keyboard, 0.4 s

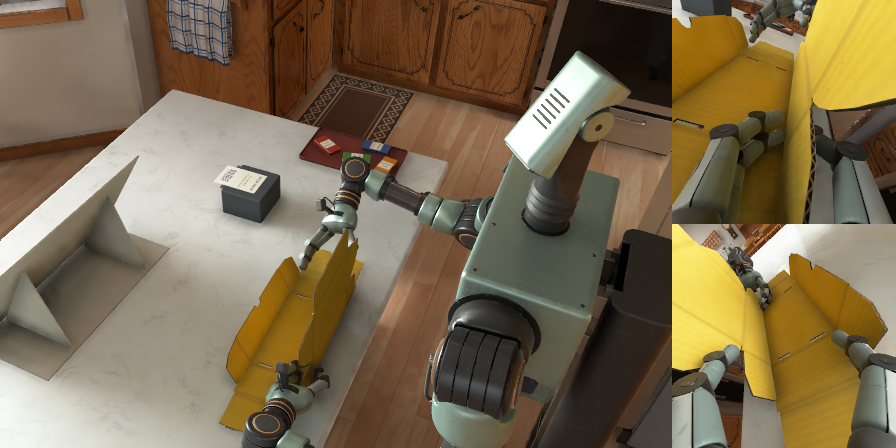R 25 1080 1048, -27 43 -86, -73 50 48, 112, tips 0 -59 146, 12 59 146, -12 79 140. L -4 1129 802, 32 36 88, 94 -25 -24, 6, tips 0 17 145, 12 -8 144, -12 -5 143. Base. Camera 2073, 3 67 74, 100 -4 0

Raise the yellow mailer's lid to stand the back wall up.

R> d6 f19 w32 i3 q6 j21 x12 thumb 0 1 0 middle 0 -6 1 L> thumb 0 2 0 index 0 -1 1 middle 0 -1 0
